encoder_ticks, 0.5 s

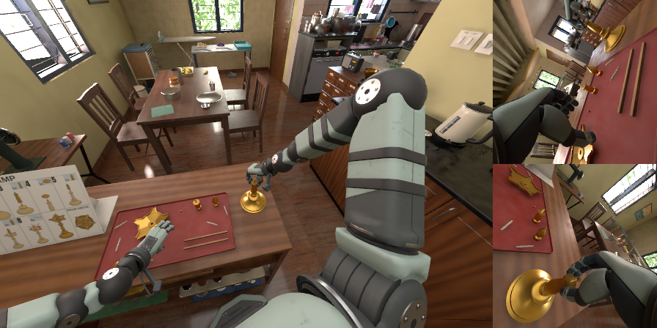R joints 142 30 -4 119 -8 7 -50, 484 -261 1001, 0 0 -100, 92 40 0, 21, tips 12 22 104, 21 55 105, 6 56 105, -8 35 47. L joints 100 51 35 130 -21 38 -111, 447 112 951, 40 -10 -91, -63 69 -36, 52, tips 13 -7 105, 18 -72 105, 3 -72 105, -10 -72 102. Torso joints 813. Base. Head -27 46. Camera 125 -37 1548, 62 -32 -72, -46 -89 0
3665,2385,1999,3405,1959,2133,1476,21,12,22,104,21,55,105,6,56,105,-8,35,47,3183,2627,2444,3529,1803,2485,785,52,13,-7,105,18,-72,105,3,-72,105,-10,-72,102,813,0,0,2048,1736,2569

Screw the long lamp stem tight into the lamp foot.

3623,2156,2161,3455,2393,2256,2343,6,14,39,100,19,47,103,5,47,102,-8,35,47,3182,2627,2444,3530,1801,2486,782,52,13,-7,105,18,-72,105,3,-72,105,-10,-73,102,814,0,0,2048,1736,2569
